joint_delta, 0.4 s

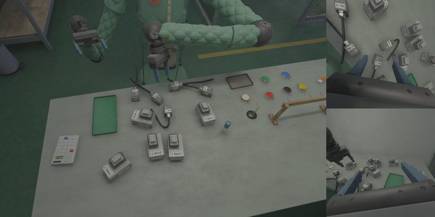R joints 13 29 17 141 -120 67 -12, 635 -322 268, 85 51 -10, 52 -84 17, 110. L joints 90 28 -83 116 67 -105 140, 717 8 180, 41 18 -90, 79 -57 24, 68. Torso joints 562. Camera 1344 15 875, -53 -1 -85, 0 100 -1

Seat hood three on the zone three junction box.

R500499499501499501500500 L557420360419550534456500 T501
